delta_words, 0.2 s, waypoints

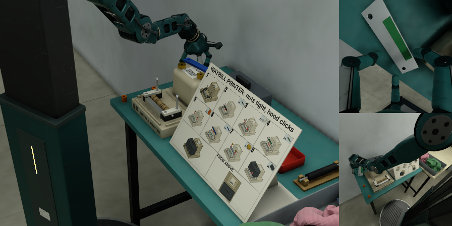R 116 949 1729, 10 99 -2, -76 7 -65, 70, tips 0 -38 153, 41 24 153, -39 22 153. Base. Camera 994, 0 55 83, 100 0 0

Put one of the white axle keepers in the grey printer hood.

R up 46 near 1 tipaway 0 close 8t500501490i493496493m507496488 B500500500
